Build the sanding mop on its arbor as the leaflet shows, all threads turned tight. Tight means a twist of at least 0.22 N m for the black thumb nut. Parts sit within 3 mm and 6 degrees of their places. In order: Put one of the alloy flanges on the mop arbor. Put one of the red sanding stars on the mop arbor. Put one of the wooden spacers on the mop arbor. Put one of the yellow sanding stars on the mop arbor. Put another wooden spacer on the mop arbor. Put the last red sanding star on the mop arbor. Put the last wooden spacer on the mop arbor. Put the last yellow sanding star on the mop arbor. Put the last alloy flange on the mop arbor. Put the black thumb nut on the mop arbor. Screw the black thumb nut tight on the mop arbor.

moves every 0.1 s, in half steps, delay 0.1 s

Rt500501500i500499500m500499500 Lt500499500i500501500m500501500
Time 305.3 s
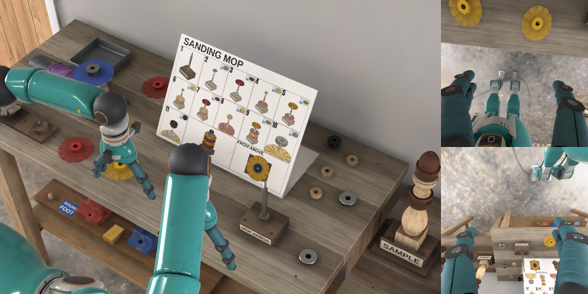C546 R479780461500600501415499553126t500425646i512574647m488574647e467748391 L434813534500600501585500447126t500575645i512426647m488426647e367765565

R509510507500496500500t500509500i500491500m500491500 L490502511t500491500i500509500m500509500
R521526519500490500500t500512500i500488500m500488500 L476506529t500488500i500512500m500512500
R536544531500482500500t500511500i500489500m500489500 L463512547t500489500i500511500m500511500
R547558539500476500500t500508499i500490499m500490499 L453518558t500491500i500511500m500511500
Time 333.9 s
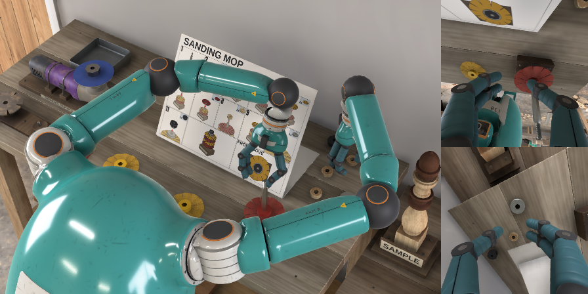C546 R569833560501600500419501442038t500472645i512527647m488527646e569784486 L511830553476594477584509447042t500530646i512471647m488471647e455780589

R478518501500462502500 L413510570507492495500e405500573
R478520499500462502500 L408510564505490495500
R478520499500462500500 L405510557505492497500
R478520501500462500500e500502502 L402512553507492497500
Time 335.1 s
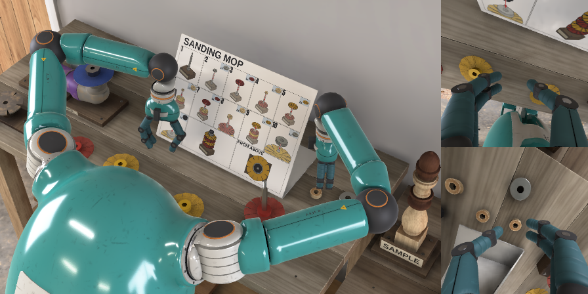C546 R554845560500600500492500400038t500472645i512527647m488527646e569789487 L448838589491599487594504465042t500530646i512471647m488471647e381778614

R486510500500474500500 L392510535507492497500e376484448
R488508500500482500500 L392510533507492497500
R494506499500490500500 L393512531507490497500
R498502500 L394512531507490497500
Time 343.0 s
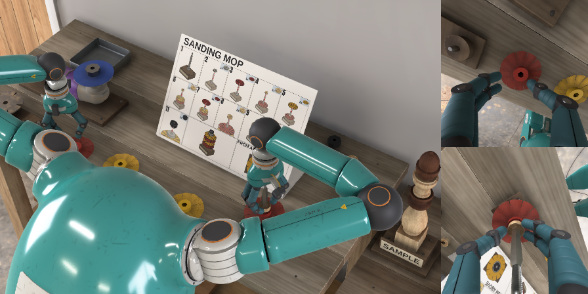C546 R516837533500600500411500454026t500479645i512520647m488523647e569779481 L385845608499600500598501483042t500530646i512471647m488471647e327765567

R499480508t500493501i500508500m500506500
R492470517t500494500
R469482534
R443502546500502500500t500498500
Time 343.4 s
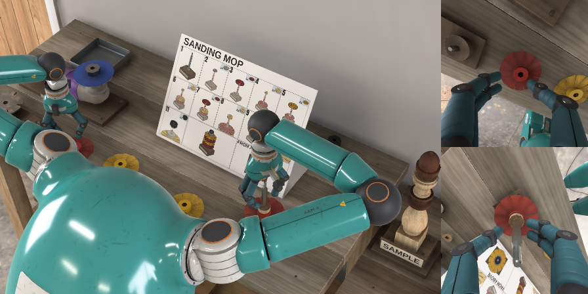C546 R514832536500600500411500454040t500471645i512528646m488529647e569778483 L385845608499600500598501483042t500530646i512471647m488471647e327765567

R422518548500504500500
R413524540502504500500e460508597
R411526532e452504592
R407526527502502500500
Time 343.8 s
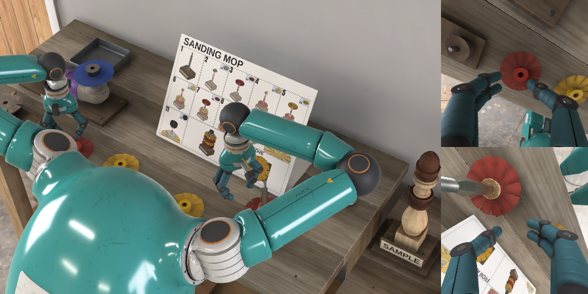C546 R497836545500600500410500456042t500470645i512528646m488529647e562780503 L385845608499600500598501483042t500530646i512471647m488471647e327765568

R406528523502504500500
R408528521502504500500
R415528516
R425526514500502502500
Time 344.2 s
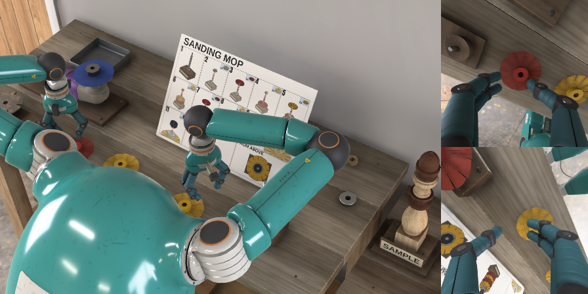C546 R477842550500600500409500459042t500470645i512528646m488529647e549782522 L385845608499600500598501483042t500530646i512471647m488471647e327765568

R442522510
R459520506502502500500
R479512503
hold
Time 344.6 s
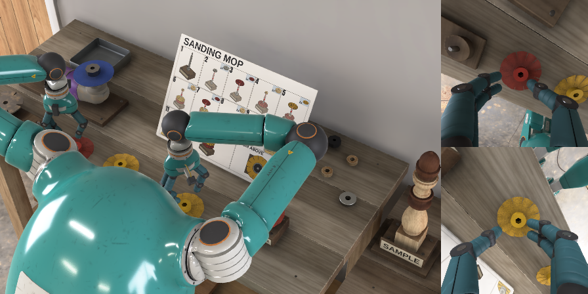C546 R465847552500600500408500460042t500470645i512528646m488529647e538785532 L385845608499600500598501483042t500530646i512471647m488471647e327765568

hold
hold
hold
R499514496m500499499
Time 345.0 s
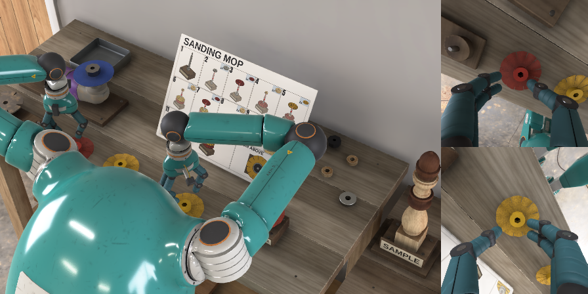C546 R465847552500600501408500460042t500470645i512528646m488529647e538786533 L385845608499600500598501483042t500530646i512471647m488471647e327765567

R497530492498498500500t500504499i500497499m500496499
R497538493t500502500i500498500m500498500
R498536498t500504500i500497500m500497500
R500526500m500498500
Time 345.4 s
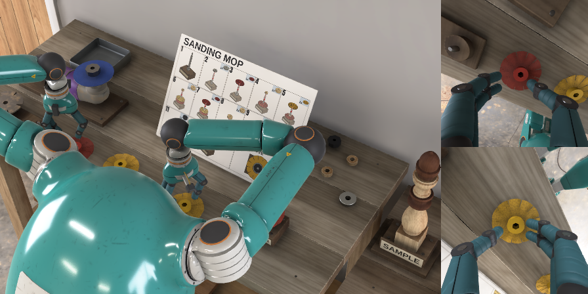C546 R465853551500600500409500459037t500472645i512527646m488527646e538789533 L385845608499600500598501483042t500530646i512471647m488471647e327765567

R500520498t500509500i500490500m500495500
Rt500504500i500496500m500495500
Rt500504500i500495500
Ri500499500m500499500
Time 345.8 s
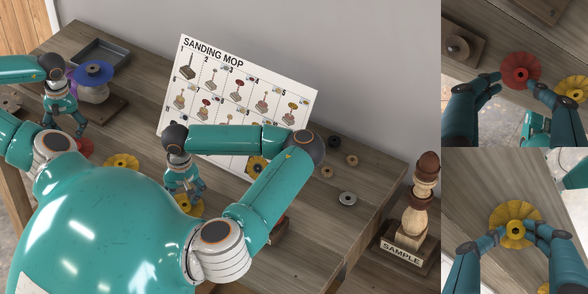C546 R465857550500600500409500459028t500477645i512522647m488523647e538792533 L385845608499600500598501483042t500530646i512471647m488471647e327765567

Rt500507498i500495499m500496499
Rt500512496i500492497m500492497
Rt500513495i500490497m500490497
R500498500t500513496i500490497m500489497
R504482501m500490497
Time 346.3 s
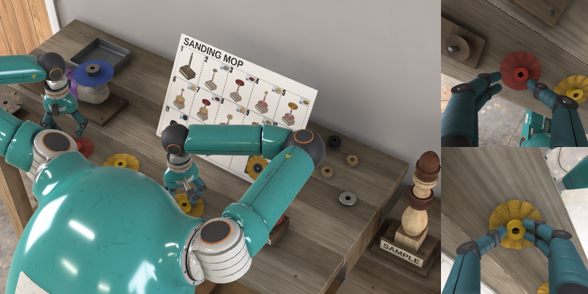C546 R465857550500600500409500459026t500479645i512521646m488522646e538792533 L385845608499600500598501483042t500530646i512471647m488471647e327765567

R510462499e511470492
R521440495e523456481
R536426491e528452472
R548414489e536448461
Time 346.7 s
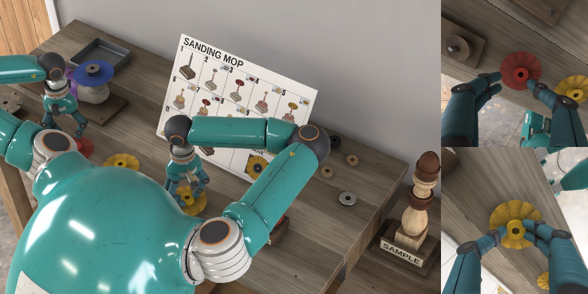C546 R468847550500600500409500459025t500479645i512520646m488522646e540786531 L385845608500600500598500483042t500530646i512471647m488471647e327765567

R557408486e544448450
R561406484e547448442
R565410481498498500500e546456436
R572416478e542462431
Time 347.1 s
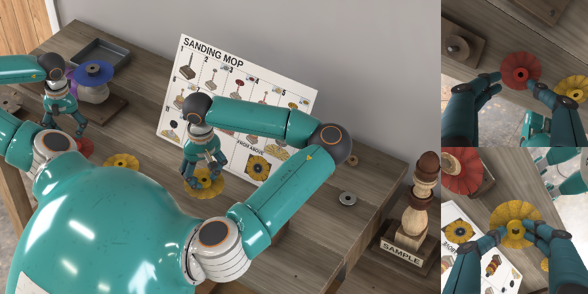C546 R481827547500600500409500459025t500479645i512520646m488522646e549775521 L385845608499600500598500483042t500530646i512471647m488471647e327765567

R576422477e543466423
R583432471
R587442468
R586466464498500500500
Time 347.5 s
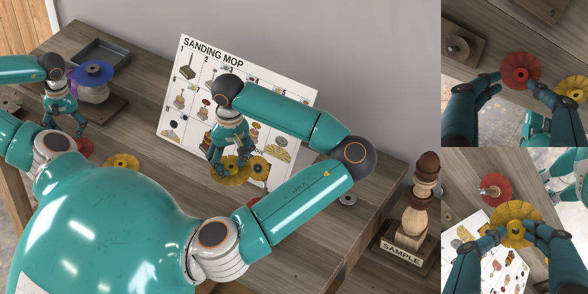C546 R498811541500600500409500458025t500479645i512520646m488522646e559768504 L385845608499600500598500483042t500530646i512471647m488471647e327765567

R578486465
R561504470
R542514478
R522512489
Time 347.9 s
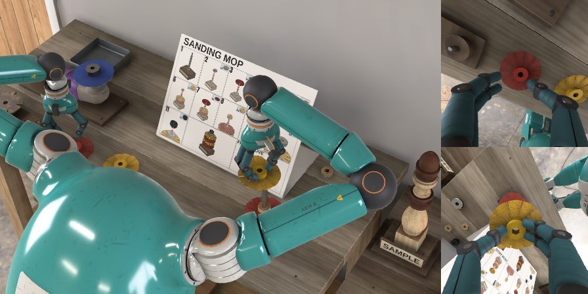C546 R514809535500600500409500458025t500479645i512520646m488522646e566769486 L385845608500600500598500483042t500530646i512471647m488471647e327765567

R507504497
hold
hold
hold
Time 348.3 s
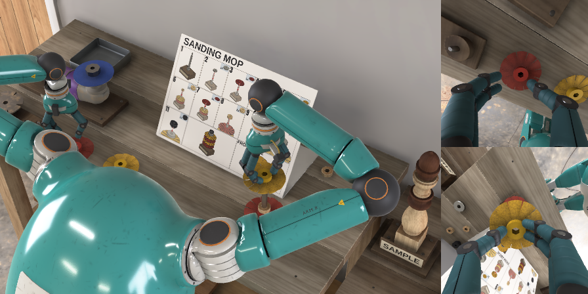C546 R515810534500600500409500458025t500479645i512520646m488522646e567771483 L385845608499600500598501483042t500530646i512471647m488471647e327765567

R500510500500496500500
R500522500500494500500
R500530500
R500530500e503506494
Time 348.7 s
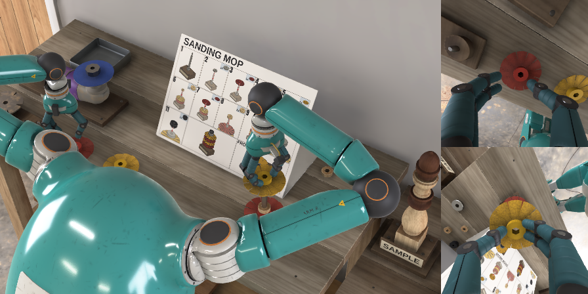C546 R515813534500600500410500456025t500479645i512520646m488522646e567772483 L385845608499600500598501483042t500530646i512471647m488471647e327765567

R500530500
R500530500
R502532500
R500534500
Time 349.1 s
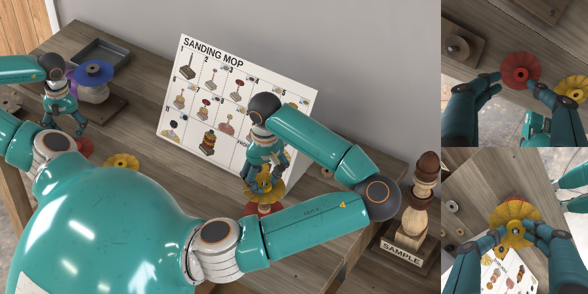C546 R515819534500600500410500456025t500479645i512520646m488522646e568774482 L385845608499600500598501483042t500530646i512471647m488471647e327765567

R500542500
R500548500
R500548500
R500542500
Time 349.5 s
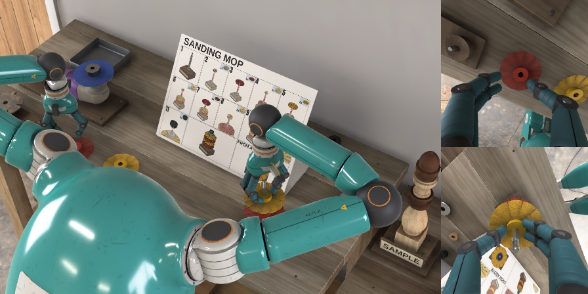C546 R515829534500600500410500456025t500479645i512520646m488522646e569778482 L385845608499600500598501483042t500530646i512471647m488471647e327765567

R500532502
R500522502
R500512500
hold
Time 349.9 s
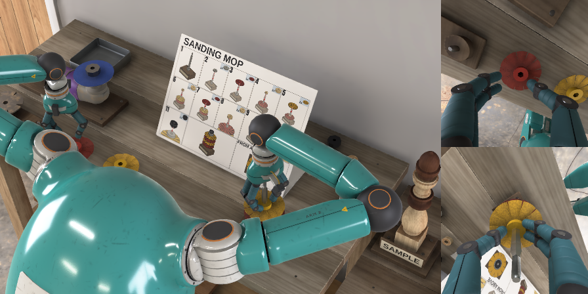C546 R515835534500600500410500456025t500479645i512520646m488522646e570782482 L385845608499600500598501483042t500530646i512471647m488471647e327765567

hold
R500500500t500510497i500493498m500492498
R500498500t500503499i500498499m500497499
R500496500t500499500i500501500m500501500
R500496500t500498500i500502500m500502500
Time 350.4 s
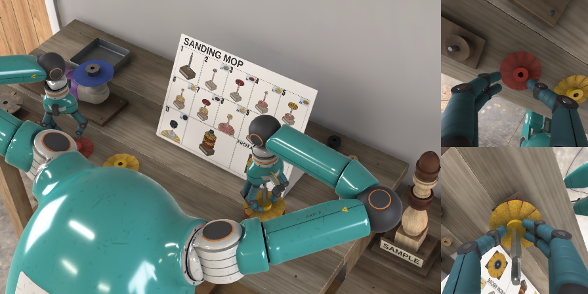C546 R515835534500600500410500456026t500479645i512521646m488523646e570782482 L385845608499600500598501483042t500530646i512471647m488471647e327765567

R500494500t500497500i500503500m500503500
R502492500t500496500i500504500m500504500
R509480491t500493500i500506500m500506500
R523468483502502500500t500496500i500503500m500501500
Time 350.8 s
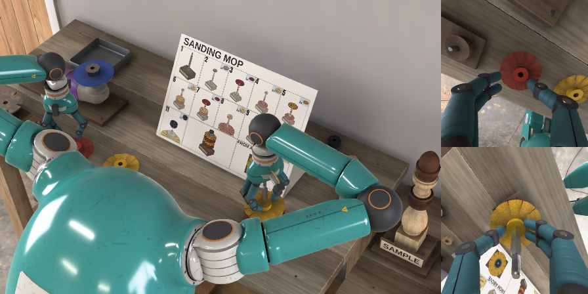C546 R516834534500600500410500456032t500475646i512524646m488526646e570782482 L385845608499600500598501483042t500530646i512471647m488471647e327765567

R554472477502506502500
R583486482502508502500
R598502506502508502500m500499500e499492435
R596510538502508500500
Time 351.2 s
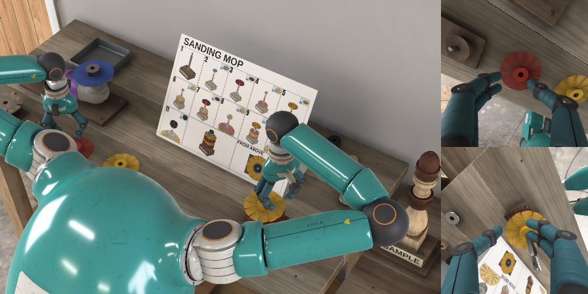C546 R527829530499600501409500459039t500471646i512527646m488527647e570779469 L385845608500600500598500483042t500530646i512471647m488471647e327765567

R586518563502508500500
R576524579502508500500
R564530588502508500500
R555532593504508499500
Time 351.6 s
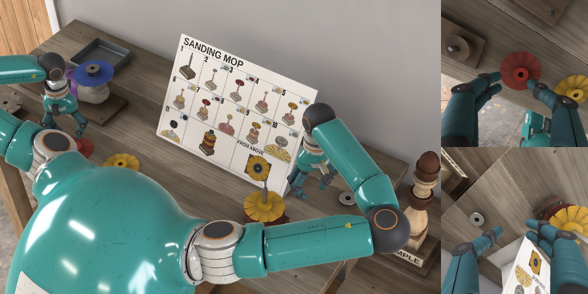C546 R546832542498600503406499465039t500471646i512527646m488527647e571782470 L385845608499600500598501483042t500530646i512471647m488471647e327765567

R547534598504508499500
R538536600504508499500e486520583
R529538597504508499500
R522536588504508499500
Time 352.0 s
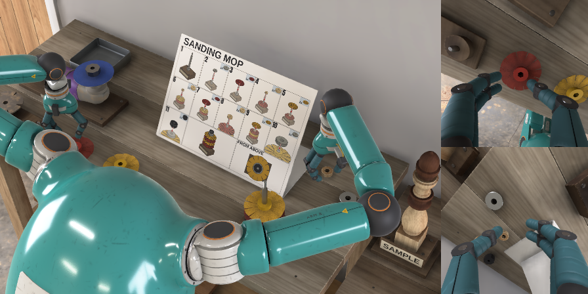C546 R557840562498600505404499470039t500471646i512527646m488527647e569788486 L385845608499600500598501483042t500530646i512471647m488471647e327765567

R510534570504506501500
R503528551
R500516526502502498500
hold
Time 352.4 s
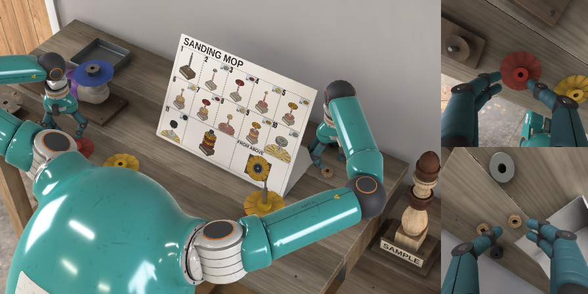C546 R560847577498600506403499474039t500471646i512527646m488527647e565792499 L385845608499600500598501483042t500530646i512471647m488471647e327765568

hold
R498500500
hold
hold
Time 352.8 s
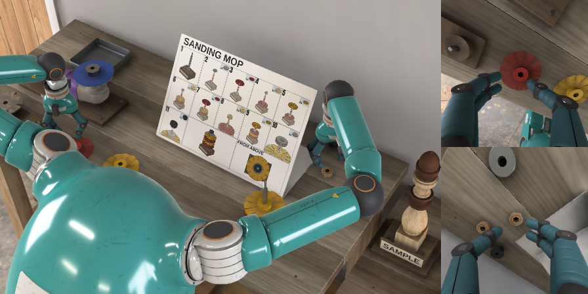C546 R560847579499600507403500475039t500471646i512527646m488527647e565792500 L385845608499600500598501483042t500530646i512471647m488471647e327765568

hold
R498516500t500502500i500499500m500499500
R498534500t500506498i500496499m500496499
R498542500498502502500t500502500i500499500m500499500
R500536500t500506498i500495499m500495499
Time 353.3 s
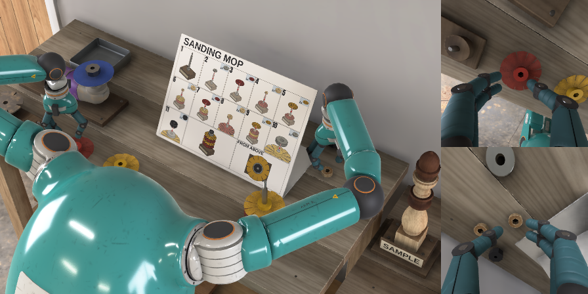C546 R560851578498600507403500475036t500473645i512526646m488526646e565794499 L385845608499600500598501483042t500530646i512471647m488471647e327765567

R500530500t500505501i500494501m500494501
R500520500t500501500i500500501m500499500
R500510500t500504499i500497499m500496499
Rt500504500i500495500m500495500
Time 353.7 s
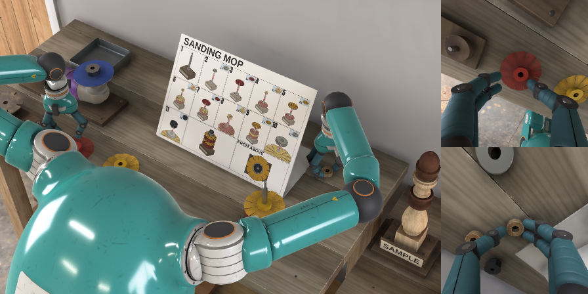C546 R560857578498600506403499476026t500478645i512522647m488521647e565797500 L385845608499600500598501483042t500530646i512471647m488471647e327765567

Rt500503501i500495500m500496501
Rt500498501i500501501m500501501
Rt500503499i500498499m500498499
Rt500509496i500494497m500494497
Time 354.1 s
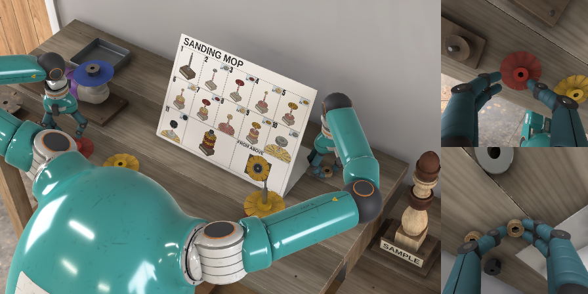C546 R560858578498600506403499476025t500479646i512521647m488520647e565798500 L385845608499600500598501483042t500530646i512471647m488471647e327765567

R500498500t500513495i500491496m500491496
R501484496t500511496i500492497m500492497
R501464492500498500500t500512496i500491498m500491498
R499444480500496500500
R495428465500496500500e513460465
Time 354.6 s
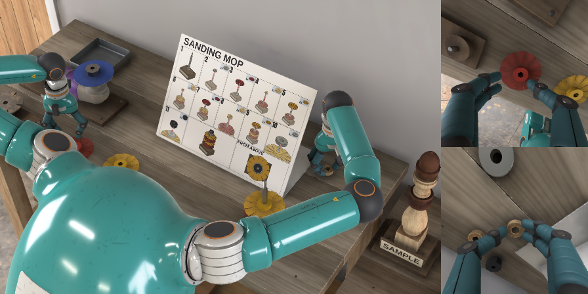C546 R560854577498600506403499475022t500480645i512519646m488519646e565796499 L385845608499600500598501483042t500530646i512471647m488471647e327765568

R487418452500494500500i500491497m500491497e514452456
R478414444500492500500
R468416441500492500500
R460420440500494500500
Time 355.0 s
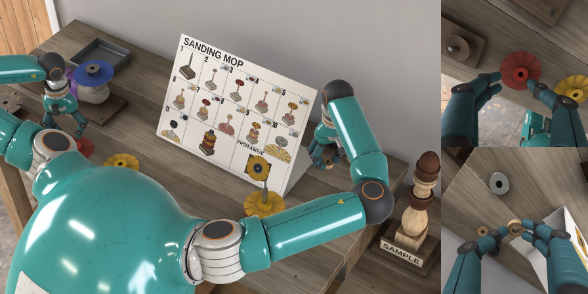C546 R557837568498600507404500471021t500481645i512519646m488519646e568787490 L385845608499600500598500483042t500530646i512471647m488471647e327765568

R450428438500494500500
R440434437500494502500
R432442438498492502500
R426450439498492500500e497470477
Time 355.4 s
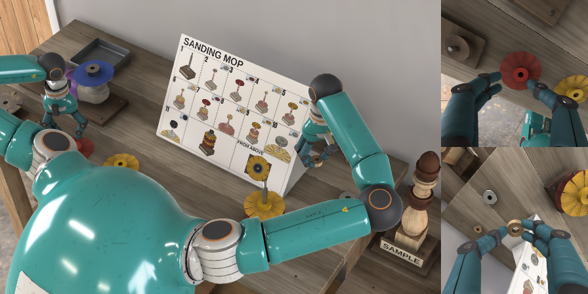C546 R546821554498600508406500466021t500481645i512519646m488519646e570780480 L385845608499600500598501483042t500530646i512471647m488471647e327765568

R420460440500494500500e497472479
R415468443500494502500e495476489
R418478450498494502500e494476501
R425488459498494502500
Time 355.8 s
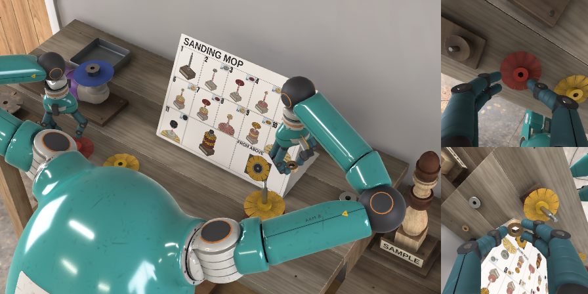C546 R529812541498600507408501461021t500481645i512519646m488519646e569774476 L385845608499600500598501483042t500530646i512471647m488471647e327765567

R441496471500494502500
R458506480
R477506489
hold
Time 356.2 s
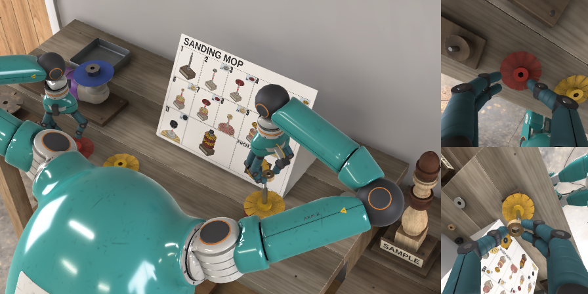C546 R516811534497600507409500458021t500481645i512519646m488519646e568771478 L385845608499600500598501483042t500530646i512471647m488471647e327765568

hold
hold
R499512504500498500500
R499524506498496500500
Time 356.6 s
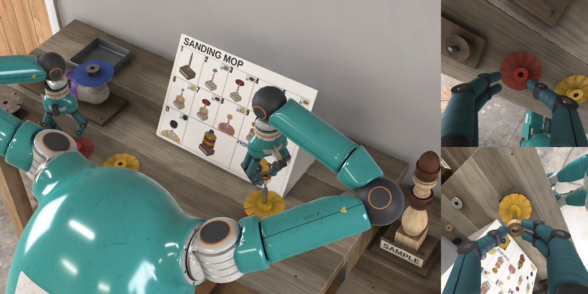C546 R515811533497600507409500458021t500481645i512519646m488519646e568771478 L385845608499600500598501483042t500530646i512471647m488471647e327765568

R499532504
R500532502
R500532500
R500534498
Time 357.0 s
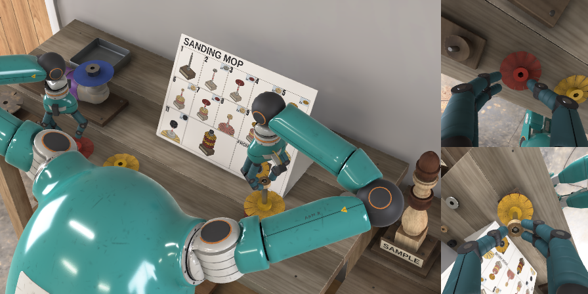C546 R515817534497600506410500457021t500481645i512519646m488519646e569774479 L385845608499600500598501483042t500530646i512471647m488471647e327765568

R500536500
R500538500
R500542502
R500544502e505516497
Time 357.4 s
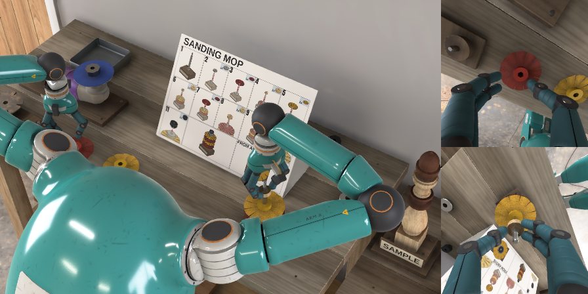C546 R515825534497600506410500457021t500481645i512519646m488519646e569778478 L385845608499600500598501483042t500530646i512471647m488471647e327765568

R500536502e503508496
R500524500e502508498
R500512502
hold
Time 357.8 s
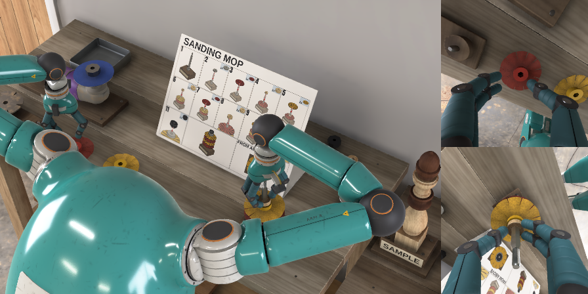C546 R515832534497600506410500457021t500481645i512519646m488519646e570780478 L385845608499600500598501483042t500530646i512471647m488471647e327765567

hold
R500500500t500506498i500496499m500496499 L514506498t500498499i500502499m500502499
R500498500t500499500i500499500m500499500 L525512493500498500500t500494499i500505499m500505499
R500498500t500499500i500502500m500502500 L521522495t500498500i500502500m500502500
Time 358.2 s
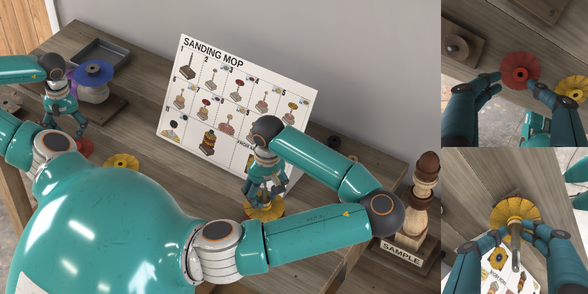C546 R515832534497600506410500457021t500480645i512519646m488519646e570781478 L386846608499600500598501483041t500529645i512471647m488471647e327765569

R500496500t500497500i500503500m500503500 L508530497500498498500t500495499i500504499m500505499
R500494500t500497500i500504500m500504500 L502532498t500502500i500500501m500500501
R500490500t500494500i500506500m500506500 L502532500t500497500i500503500m500504500
R502474500 L500528500t500497501i500504501m500504501
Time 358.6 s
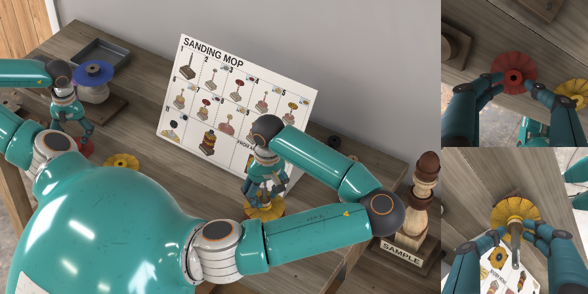C546 R515832534497600506410500457027t500477645i512522646m488521646e570780478 L389851607500600500599500484033t500525645i512475646m488475646e329766572

R502452500 L500522500i500505500m500505500
R502430500m500502500 L500512500t500496500i500505500m500505500
R507418505 Lt500499500i500501500m500501500
R526418518498500498500 L500502500t500495499i500504499m500505499
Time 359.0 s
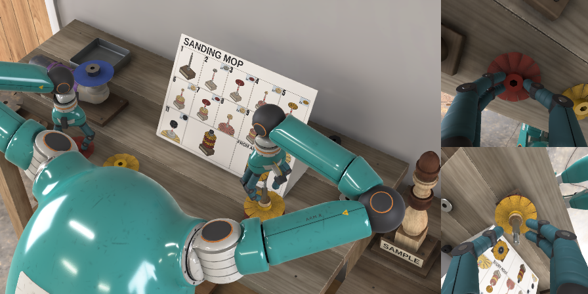C546 R516822534497600506410500457037t500473645i512527646m488526646e569776478 L389856607500600500599500484028t500523646i512478647m488478647e330766574

R544430531496500497500 Lt500490496i500507497m500508497
R561470543t500499500e497494510 Lt500486495i500510497m500511496
R574510551498500500500e502508502
R577538553498502500500
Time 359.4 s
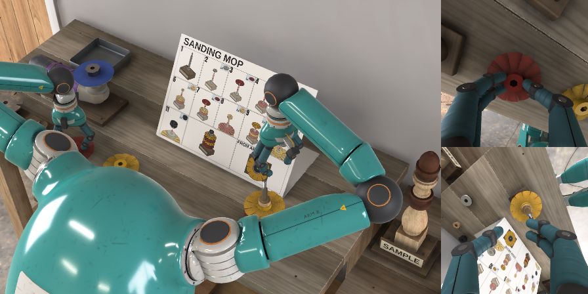C546 R524808540498600504410500457037t500472645i512527646m488527646e568772480 L389856607500600500599500484026t500522645i512479646m488479646e330766574

R575548553498502498500 Lm500510497
R571554553
R569556552498500498500
R569556552
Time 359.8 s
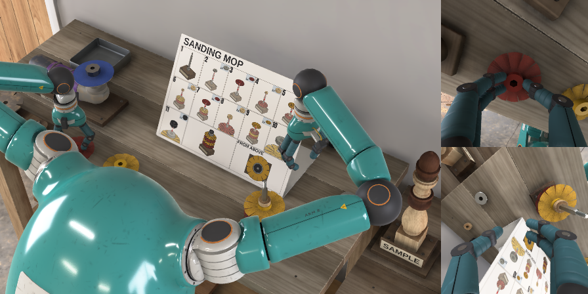C546 R541818552498600503410499457038t500472645i512527646m488527646e569778483 L389856607500600500599500484025t500522645i512479646m488479646e330766574

R569556552
R567556552500500498500
R567556552498500498500e491518537
R562552549e488518539 Le498502500
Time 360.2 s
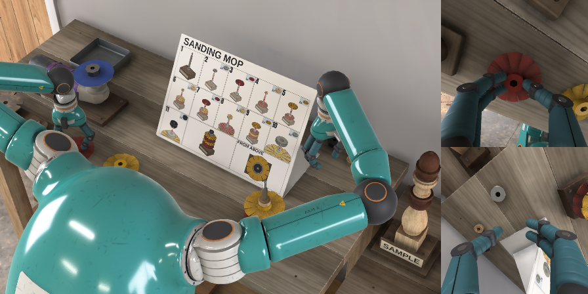C546 R556830563499600502410499457038t500472645i512527646m488527646e568785489 L389856607500600500599500484025t500522645i512479646m488479646e330766574

R554546544500502498500
R542540532
R529528524
R514516512500500498500
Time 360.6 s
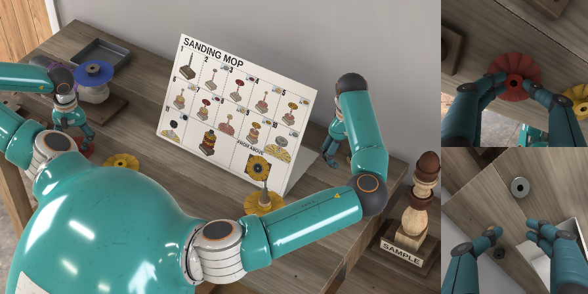C546 R568841572499600500409499458038t500472645i512527646m488527646e566789498 L389856607500600500599500484025t500522645i512479646m488479646e329767574

hold
hold
hold
hold
